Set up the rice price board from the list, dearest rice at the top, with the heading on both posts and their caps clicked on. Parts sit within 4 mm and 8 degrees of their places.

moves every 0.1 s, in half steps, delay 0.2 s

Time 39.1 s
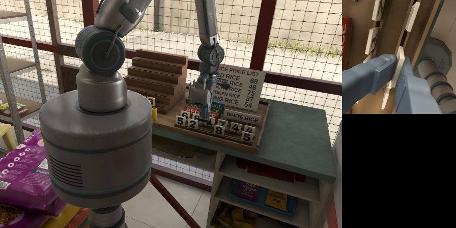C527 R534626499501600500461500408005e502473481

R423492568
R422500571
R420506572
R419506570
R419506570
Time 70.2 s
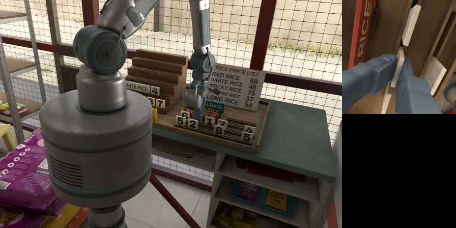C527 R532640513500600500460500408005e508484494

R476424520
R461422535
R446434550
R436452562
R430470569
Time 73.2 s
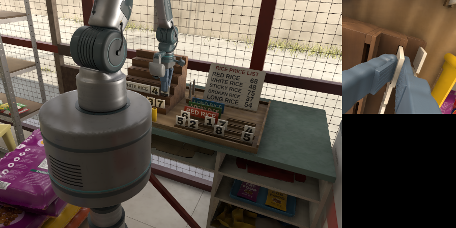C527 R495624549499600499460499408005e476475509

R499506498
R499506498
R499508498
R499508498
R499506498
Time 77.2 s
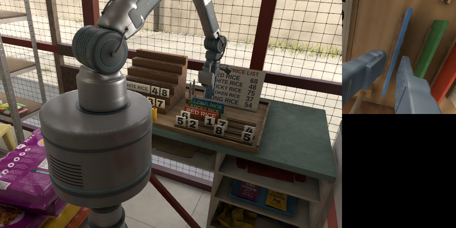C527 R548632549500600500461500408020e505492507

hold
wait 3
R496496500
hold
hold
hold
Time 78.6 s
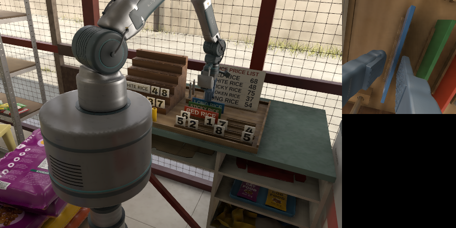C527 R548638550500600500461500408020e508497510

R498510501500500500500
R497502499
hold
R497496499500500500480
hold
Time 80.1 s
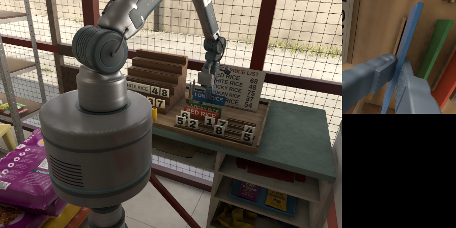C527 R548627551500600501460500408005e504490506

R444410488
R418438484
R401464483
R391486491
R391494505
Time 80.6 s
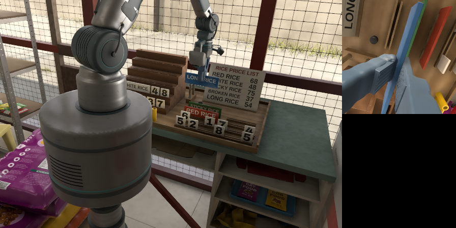C527 R531608547500600500460501408005e489473498

R390496518
R393494530
R396496537
R399496545
R402496550
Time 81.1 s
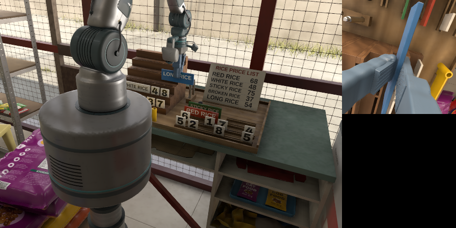C527 R504607552501600500460500408005e475468500

R402494555
R402496555
R404496556
R410500553499498503500
R417506550
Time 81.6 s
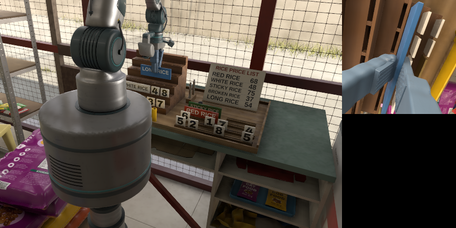C527 R478607566501600500460500408005e462469506

R434522538
R456532524
R479532511
R494524502
R502512499
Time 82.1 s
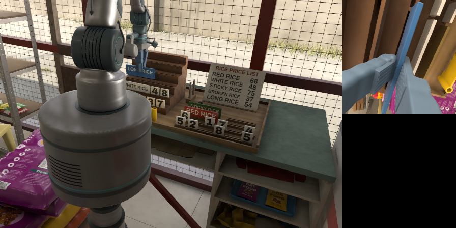C527 R463613575500600499461499408005e456475515

R501502497
hold
hold
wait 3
R505498496
hold
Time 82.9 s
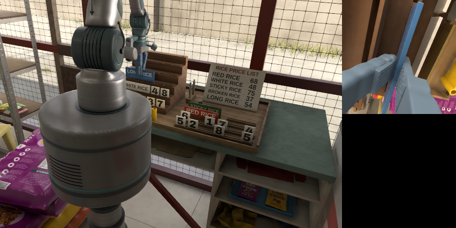C527 R463615575500600499461499408005e456476516

hold
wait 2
R499496498
R497498499501502502500
R499502498
R501506497
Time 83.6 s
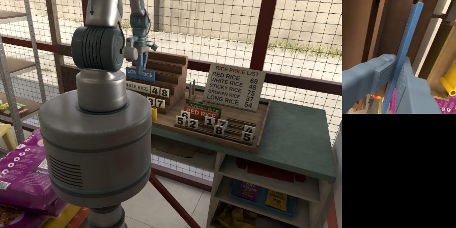C527 R463615575499600499460499408005e456476516

R501508497
R499508498
R499508498
R501508497
R501508497
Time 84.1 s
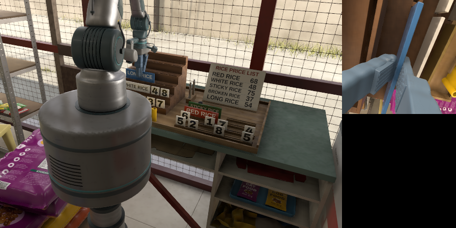C527 R463617575499600499460499408005e456477517

R501506497
hold
R501500497
hold
hold
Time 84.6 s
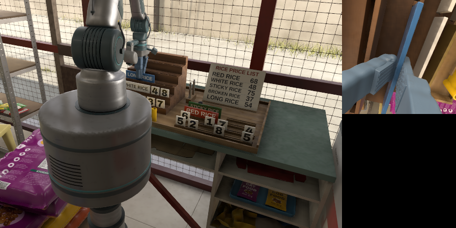C527 R463619575499600499460499408005e457478518

R499498498500500500510
R498498496500500500508
hold
R501498497
R501492497
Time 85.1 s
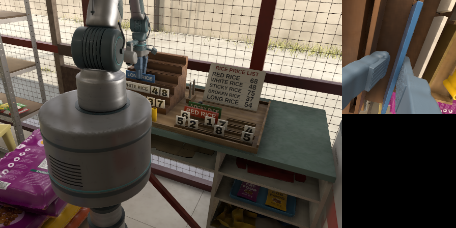C527 R463619575499600499460499408016e456478518

R500478496
R503458492
R507438486
R522442466502500499506
R544470437
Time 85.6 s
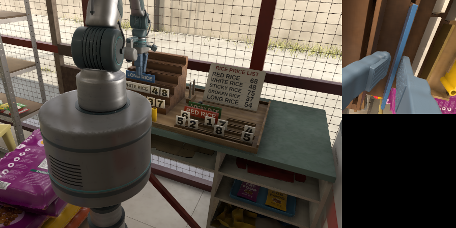C527 R464612574499600499460499408014e456474513

R560500414
R566516407
R564522408
R562524409
R562522409499498498500
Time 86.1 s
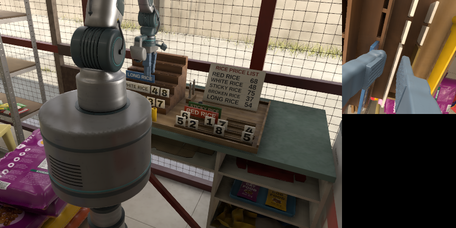C527 R478611554499600500460500408020e463467502

R564522408
R565522408
R563522410
R563522408
R563524408
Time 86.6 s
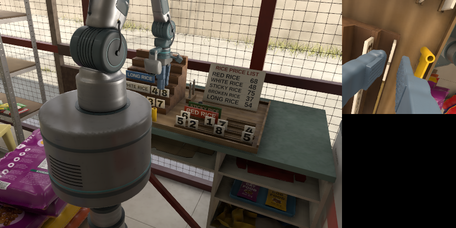C527 R495617531499600501461500408020e475466495

R561526410
R559528416
R552532428
R537540445498500496500
R522540466
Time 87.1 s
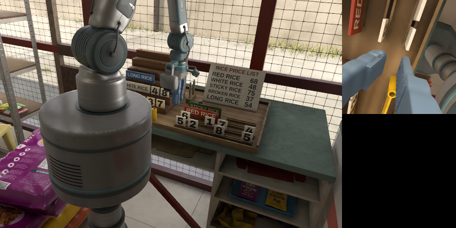C527 R510625509499600501461500408020e490469489

R507532486
R500518496
R497506499
hold
hold
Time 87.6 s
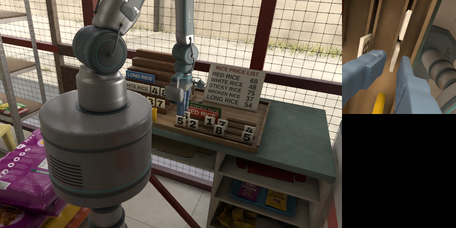C527 R513632504500600500461500408020e497474491

hold
hold
R496498502
hold
hold
hold
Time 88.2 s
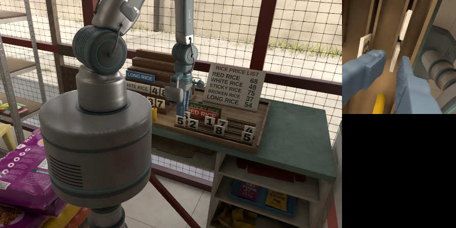C527 R513632505500600500461500408020e497474491

R497508499
R496522502
R497536503501500502500
R497542503
R498534501
R498522501500500500500
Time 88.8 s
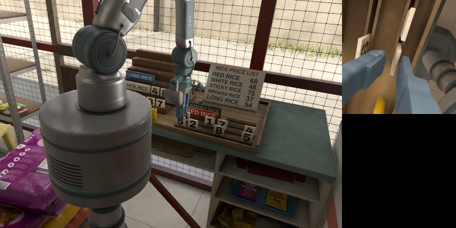C527 R513638505500600500461500408020e502480495

R498510501
hold
hold
R497496499500500500480
hold
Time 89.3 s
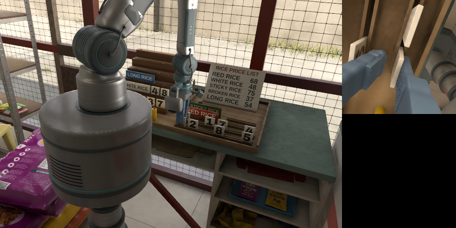C527 R513642506500600500461500408020e504483497

hold
hold
hold
R497486499
R496470500
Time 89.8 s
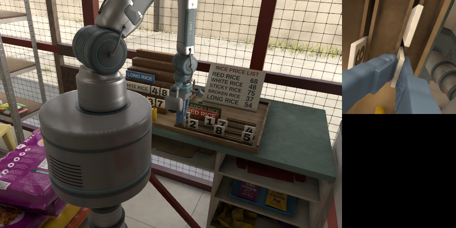C527 R513642506499600500461500408005e504483497

R490448511
R479434527
R461432552
R449440572
R446448587
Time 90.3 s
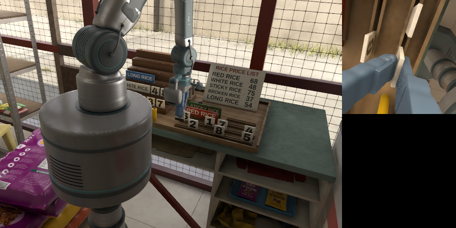C527 R511631510500600500461500408005e492473494

R448452592
R454454594
R457454597
R462456599
R466460602501500502500
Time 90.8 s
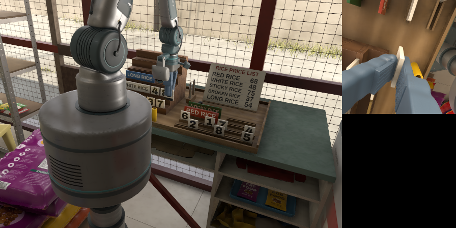C527 R498618533500600499461499408005e475468498

R470464602
R474472596
R479494577
R483514557
R491524530
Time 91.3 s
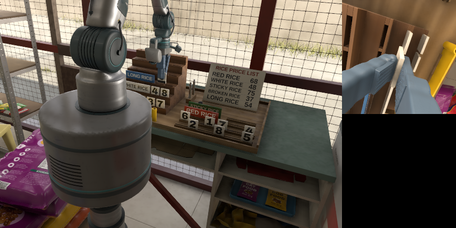C527 R490609559500600499461499408005e468470505

R498522510
R501512497
R500504496
hold
hold
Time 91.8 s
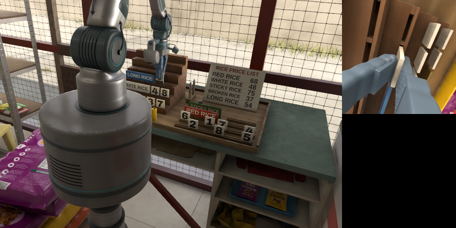C527 R488615564499600499461499408005e469474510

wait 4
R500498496
hold
R501496497
hold
hold
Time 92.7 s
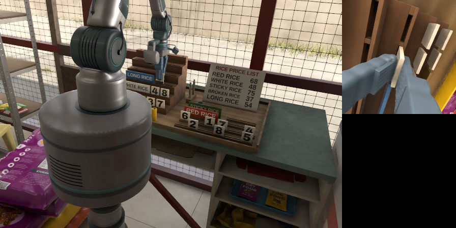C527 R488615564499600499461499408005e469474510

R497498499
R496500500
R497502499
R499506498
R499508498
R499508498
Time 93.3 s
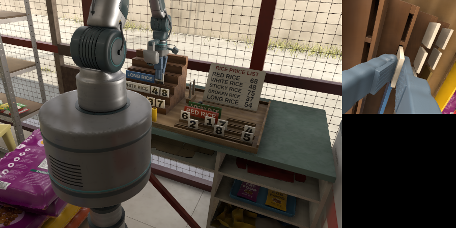C527 R488615564500600499461499408005e469474511

R499508498
R498508496
R498508496
R499508498
hold
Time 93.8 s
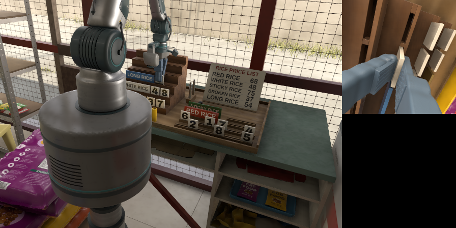C527 R488618564499600499461499408005e470476512

hold
hold
R501498497500500500510
R501498497500500500508
hold
hold
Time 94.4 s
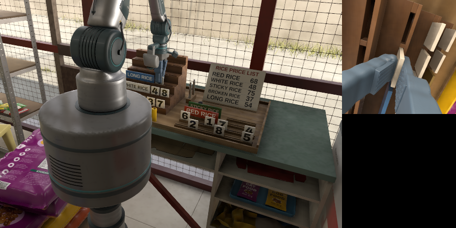C527 R488619564499600499461499408005e470476513

R499494498
R498484496
R498470494
R503450492
R515436485500500500506
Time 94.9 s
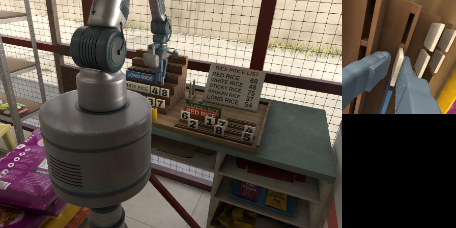C527 R488617564499600499461499408014e469474511

R543452464
R569480444
R586502432
R587512430
R585514430
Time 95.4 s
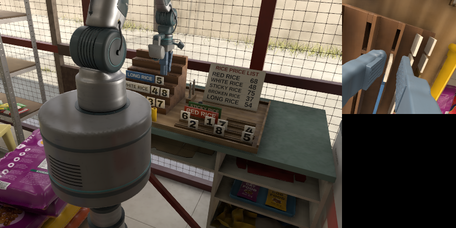C527 R498608556499600500461499408020e474469501

R585516430
R585516430
R585516430
R585514430
R585514430
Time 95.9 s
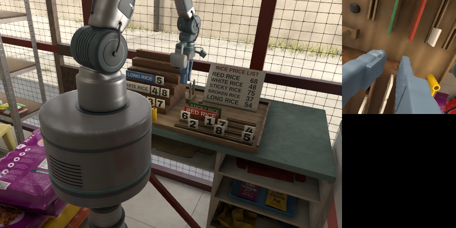C527 R521612538499600500461499408020e487470494

R585516430
R585516430
R585516430
R585516430
R586514432501500497500
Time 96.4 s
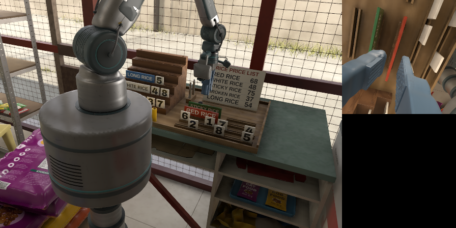C527 R544616520498600500461499408020e501475486

R586514432
R584514431
R584516431
R581518435
R574522440
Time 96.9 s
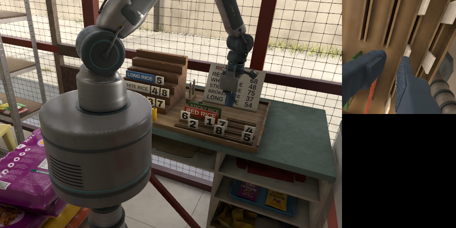C527 R567621502499600501461500408020e515482477

R557530451
R539536468
R519534483
R506524493
R499510498
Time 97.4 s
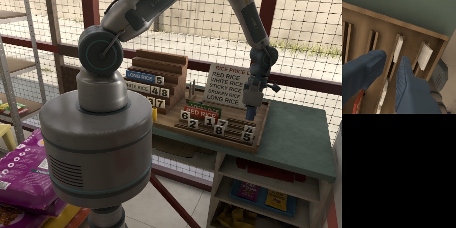C527 R583629490499600500461500408020e525492472

hold
R497498499
R497498499
hold
hold
R496496500
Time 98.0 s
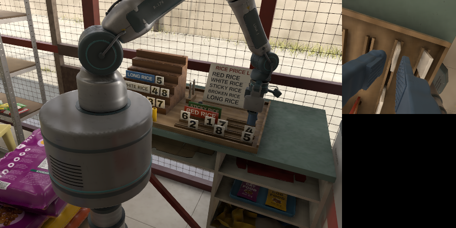C527 R583632490499600500461500408020e526493472

hold
R496496502
hold
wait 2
R497508497
R497522499
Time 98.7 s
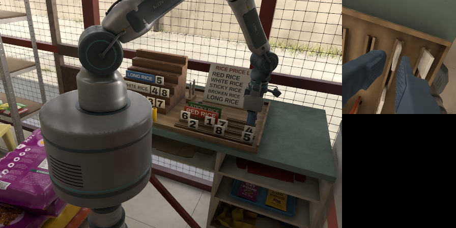C527 R583632490499600500461500408020e526493472

R498536501499502498500
R499542503
R498536501
R498522501
R498508501
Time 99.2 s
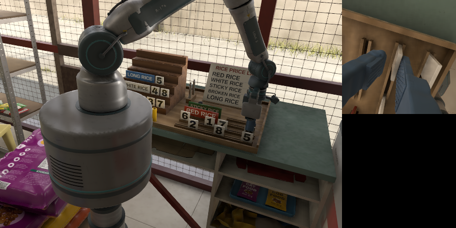C527 R583641490500600500460500408020e529498474

hold
hold
R497498499500500500480
hold
hold
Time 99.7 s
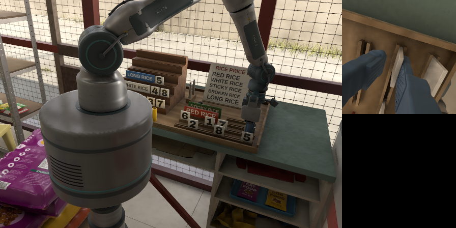C527 R583642490500600500460500408020e530499474

hold
R497494499
R497484499
R496470500
R486452508
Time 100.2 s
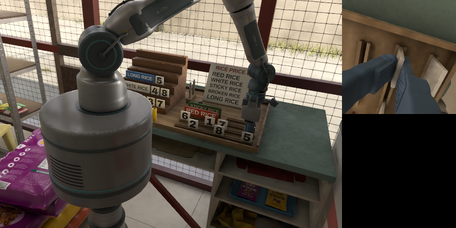C527 R583641490500600500460500408005e530499474

R472440521
R448446541
R427458558
R418466567
R416470568
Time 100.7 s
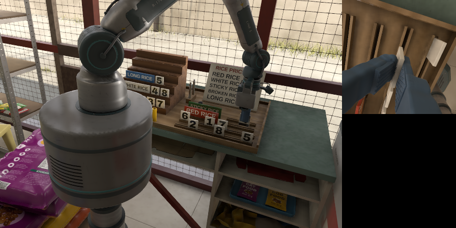C527 R573630498501600500460500408005e520488478

R416472566
R415472566
R416472566
R416472566
R416472568
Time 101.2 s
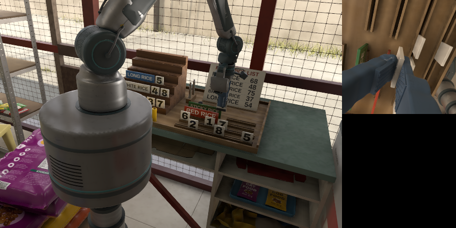C527 R552622516501600499460500408005e506479487

R416472568
R416472568501498502500
R416472568
R416472567
R416472567
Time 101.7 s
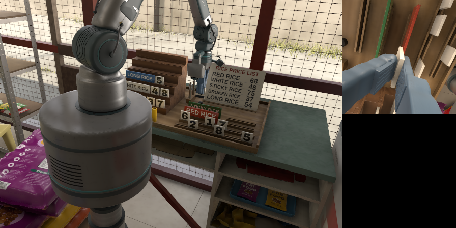C527 R530616534501600499461499408005e491473495

R416472567
R416472567
R420476567
R425484563
R440504548
